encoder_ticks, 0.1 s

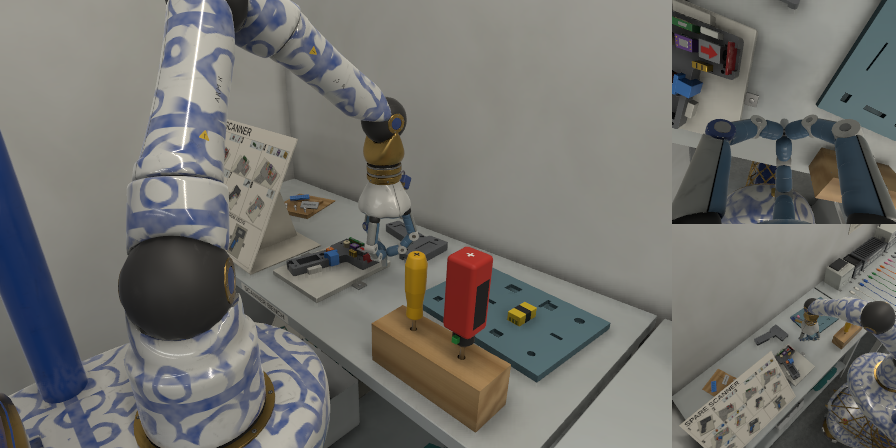R joints -52 34 -46 110 32 49 90, 473 119 885, 0 0 -100, -18 -98 0, 5, tips 0 -10 132, 9 5 132, -10 6 132. Torso joints 497. Base. Camera -70 -424 1303, 57 71 -42, 77 -64 -5
1457,2430,1528,3304,2407,2609,3073,5,0,-10,132,9,5,132,-10,6,132,497,0,0,2048

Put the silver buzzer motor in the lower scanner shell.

1400,2445,1538,3272,2412,2628,3156,0,0,-8,131,4,3,129,-5,3,129,497,0,0,2048
